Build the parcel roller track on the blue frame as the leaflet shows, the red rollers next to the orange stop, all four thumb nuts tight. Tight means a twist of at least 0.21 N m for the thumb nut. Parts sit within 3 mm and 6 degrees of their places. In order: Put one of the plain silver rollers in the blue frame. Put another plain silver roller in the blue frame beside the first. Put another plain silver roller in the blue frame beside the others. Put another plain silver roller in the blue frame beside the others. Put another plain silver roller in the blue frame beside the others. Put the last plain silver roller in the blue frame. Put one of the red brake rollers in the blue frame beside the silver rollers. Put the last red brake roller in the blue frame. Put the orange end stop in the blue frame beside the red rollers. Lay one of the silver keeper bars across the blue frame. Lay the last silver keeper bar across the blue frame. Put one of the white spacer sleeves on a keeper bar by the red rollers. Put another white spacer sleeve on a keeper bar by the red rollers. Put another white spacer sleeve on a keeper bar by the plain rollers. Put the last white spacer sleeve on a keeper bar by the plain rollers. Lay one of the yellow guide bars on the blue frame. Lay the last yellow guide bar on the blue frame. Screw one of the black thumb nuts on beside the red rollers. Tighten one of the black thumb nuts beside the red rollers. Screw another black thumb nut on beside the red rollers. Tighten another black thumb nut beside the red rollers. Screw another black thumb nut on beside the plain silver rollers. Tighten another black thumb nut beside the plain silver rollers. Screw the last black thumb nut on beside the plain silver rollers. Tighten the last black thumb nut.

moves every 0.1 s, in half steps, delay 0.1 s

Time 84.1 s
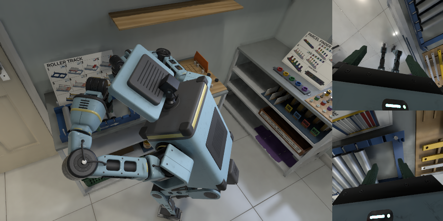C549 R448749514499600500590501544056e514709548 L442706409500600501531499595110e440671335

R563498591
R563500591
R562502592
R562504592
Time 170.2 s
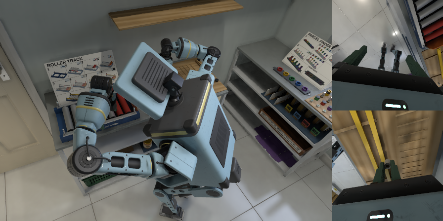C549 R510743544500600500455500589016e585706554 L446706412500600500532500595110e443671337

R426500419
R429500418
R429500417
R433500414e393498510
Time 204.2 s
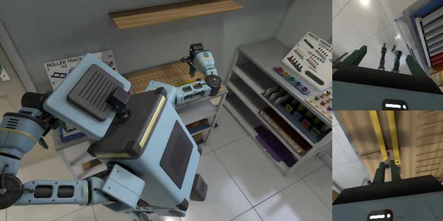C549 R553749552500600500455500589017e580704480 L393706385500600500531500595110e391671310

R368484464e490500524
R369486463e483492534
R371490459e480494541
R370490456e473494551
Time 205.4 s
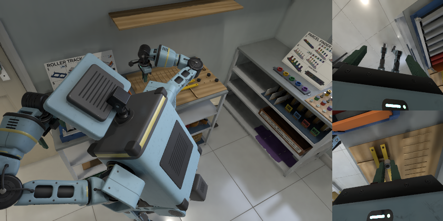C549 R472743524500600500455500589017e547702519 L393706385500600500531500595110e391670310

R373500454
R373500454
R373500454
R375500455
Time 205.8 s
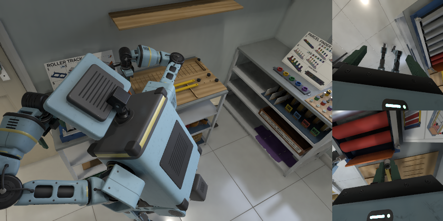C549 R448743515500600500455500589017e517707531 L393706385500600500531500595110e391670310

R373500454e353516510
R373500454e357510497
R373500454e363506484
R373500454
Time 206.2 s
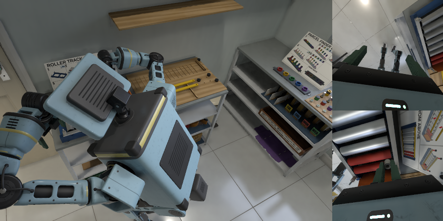C549 R417743503501600499455501589017e486710530 L393706384500600500531500595110e391671310

R373500454501500503500e380488463
R373502454e384480455
R374498456
R374500456
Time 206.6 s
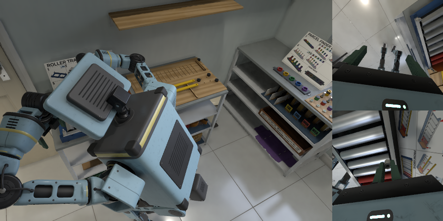C549 R390743493500600500456501590017e460707520 L393706384500600500531500595110e391670310

R373500456
R377500455
R386500460
R405500467
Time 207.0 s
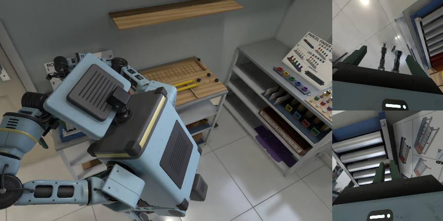C549 R368743484501600499455501590017e438705501 L393706385500600500531500595110e391670310

R425498477
R447498485
R464500491
R479500497
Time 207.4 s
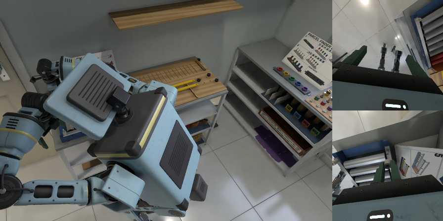C549 R353743478500600500455500590017e428702486 L393706384500600500531500595110e391670310

R489500499
hold
R497500501
hold
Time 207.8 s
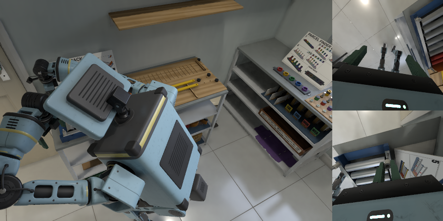C549 R351743478500600500455500589017e427701483 L393706385500600501531500595110e391670310

hold
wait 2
R502500501
hold
hold
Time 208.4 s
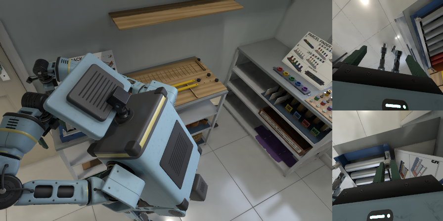C549 R351743478499600500455500589017e427701484 L393706385500600501531500595110e391670310

hold
R502514501
R502528501
R502532501
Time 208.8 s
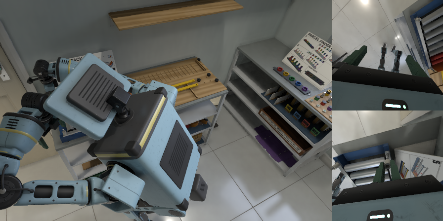C549 R351747478500600500455500589017e427703485 L393706385500600501531500595110e391670310

R500524500
R501518498
R500512500
R502506501
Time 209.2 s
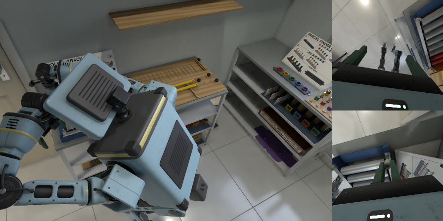C549 R351750478500600500455500589017e428705485 L393706385500600501531500595110e391670310

hold
R500500500
hold
hold
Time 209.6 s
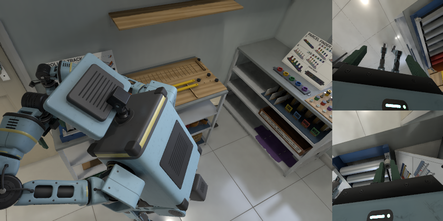C549 R351750478499600500455500589017e428706486 L393706385500600501531500595110e391670310

R500508500
R500518500
R502526501
R502530501
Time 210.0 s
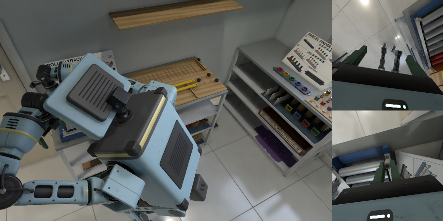C549 R351753478499600500455500589017e428707486 L393706385500600501531500595110e391670310

R502532501
R500530500
R500524500
R500516500
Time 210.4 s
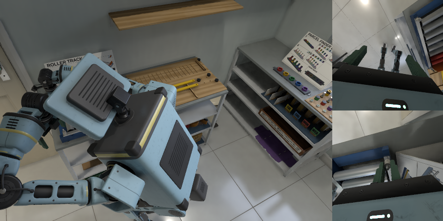C549 R351759478500600500455500589017e428710486 L393706385500600501531500595110e391670310

R502508501
hold
hold
R500500500501500498510
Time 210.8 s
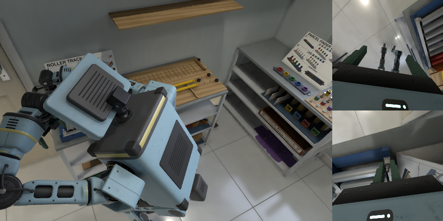C549 R351760478499600500455500589017e428711487 L393706384500600501531499595110e391670310

hold
R500500500500500500500
hold
R500496500
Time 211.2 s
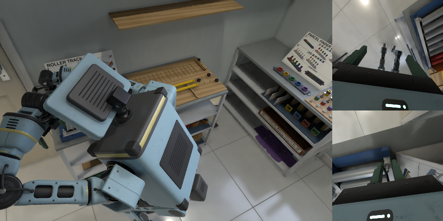C549 R351760478500600500455500589027e428711486 L393706385500600501531500595110e391670310

R500480500
R505464503500500500509
R532460511
R563468522
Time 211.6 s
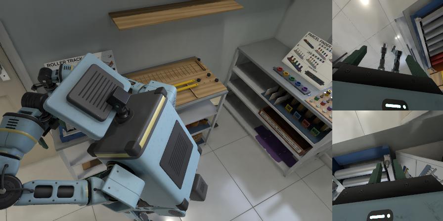C549 R356754479500600500455500589036e430708490 L393706384500600501531499595110e391670310

R587476531
R597482534
R601488534
R601492534
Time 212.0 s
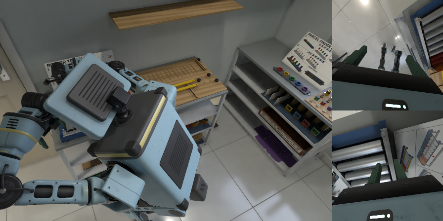C549 R373750486499600500455499589036e446710510 L393706385500600501531499595110e391670310

R601492534
R601494534
R603496535
R601496534
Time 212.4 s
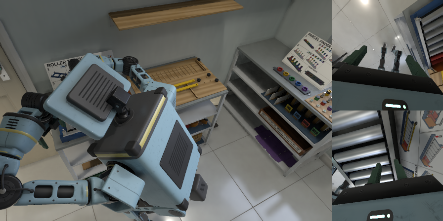C549 R398749494499600500455499589036e465711523 L393706385500600501531499595110e391670310

R601498534
R601500534
R603500535
R603500535
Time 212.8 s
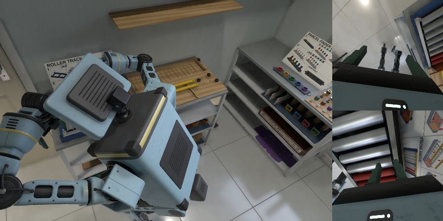C549 R417749501499600500455499589036e486711530 L393706385500600501531499595110e391670310

R601500534
R601500534
R600500533
R601500534
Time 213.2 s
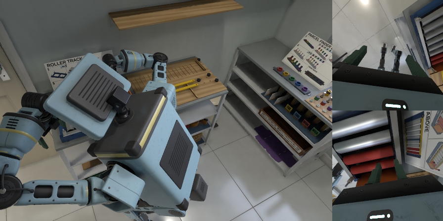C549 R441749509499600500455499589036e511708532 L393706385500600501531499595110e391670310

R601502534
R600502533e617484470
R599506535e611488459
R598510532e611490450
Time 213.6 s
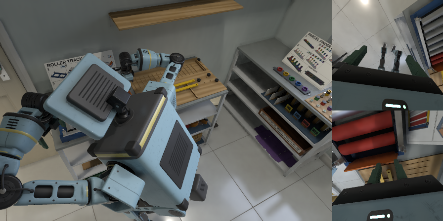C549 R462750517499600500455499589036e536705525 L393706385500600501531499595110e391671310

R598514532
R591516529
R574520525
R556522518
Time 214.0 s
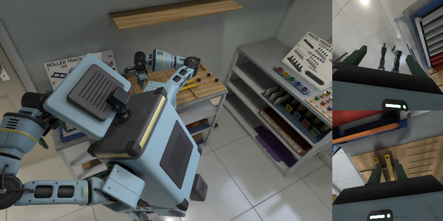C549 R480754523499600500455500589036e556702513 L393706384500600501531499595110e391671310

R534520512
R521518508
R509512504e507506495
R502506501
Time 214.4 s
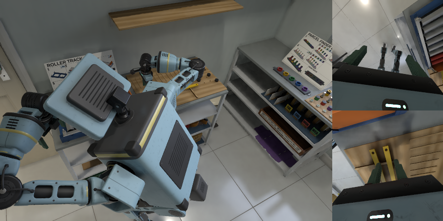C549 R484757524500600500455500589036e560701509 L393706385500600501531499595110e391670310

R500502500
R500502500
hold
hold
hold
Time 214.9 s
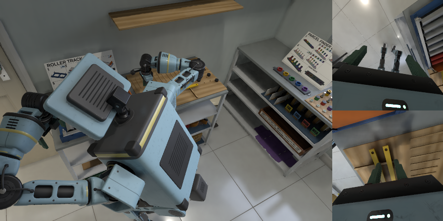C549 R484757524500600500455500589036e560702509 L393706385500600501531500595110e391670310

R522500511
R547502523
R568504533
R581504540e547500445
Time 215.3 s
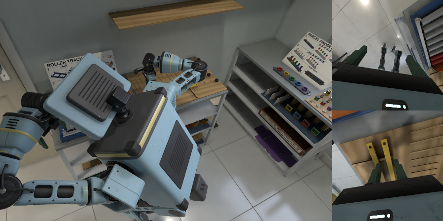C549 R495758530500600500455500589036e566701503 L393706385500600501531499595110e391670310

R588502543e542506445
R590504544
R590504544
R586510542
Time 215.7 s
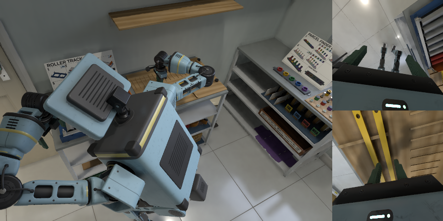C549 R511758538499600500455500589036e574701492 L393706385500600501531499595110e391670310

R577530538e516508472
R565552532e511518481
R538564518e506520492
R514564507e498518504
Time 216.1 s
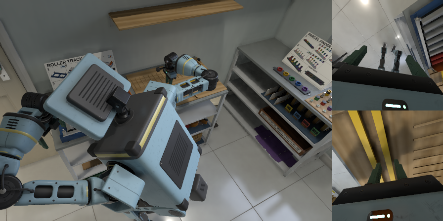C549 R525768545499600500455500589036e577704488 L393706385500600501531499595110e391670310

R501546503
R499524502
hold
hold
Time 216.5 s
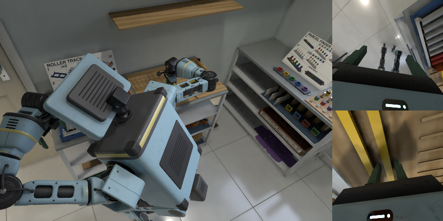C549 R525775545500600500455500589036e576705488 L393706385500600501531499595110e391671310

hold
R500500500500500500474
hold
hold
hold
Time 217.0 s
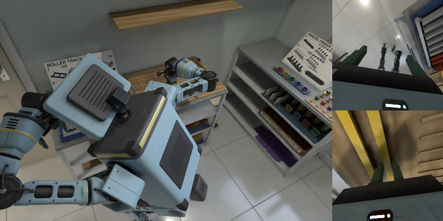C549 R525775545500600500455500589019e576705488 L393706385500600501531500595110e391671310

hold
hold
R501488498
R501468498
R493446496e502488496
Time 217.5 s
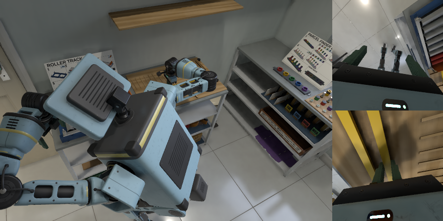C549 R525773545500600500455500589019e576704488 L393706385500600500531500595110e391671310

R480424495e500486500
R463414489e493480510
R444420482e484476523
R427436476e479484534
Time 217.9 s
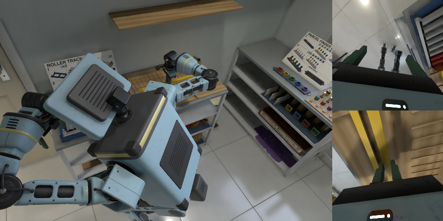C549 R518755542500600501455499589019e575700490 L393706384500600500531500595110e391671310

R412456470e471492546
R404476469e462494555
R400492467e455498560
R399498466e449504564
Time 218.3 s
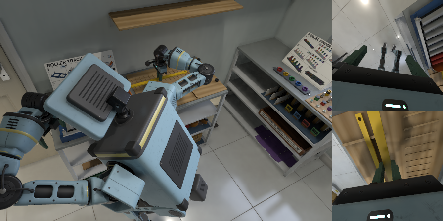C549 R501749536500600500455500589019e567699501 L393706385500600500531500595110e391671310

R397500465e441506567
R399500466e432506567
R399500466e423512567
R399500466
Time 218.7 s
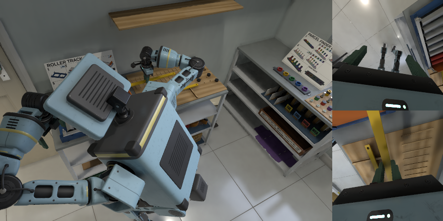C549 R476749528500600500455500589019e552700515 L393706385500600500531500595110e391670310

R399500466499502502500
R399500466
R398500468
R399500466
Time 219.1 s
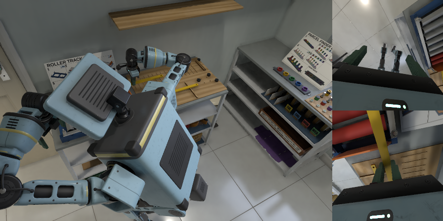C549 R454748520500600500456500590019e531704527 L393706385500600500531500595110e391670310

R399500466
R399500466
R397500465
R399498466
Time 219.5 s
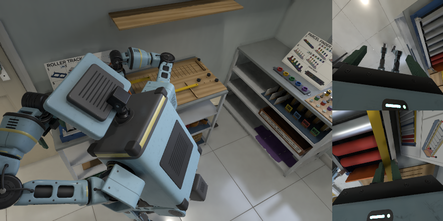C549 R433749513500600499456500590019e506710532 L393706385500600500531500595110e391670310

R399498466e391512496
R400500467
R403500466
R413500469
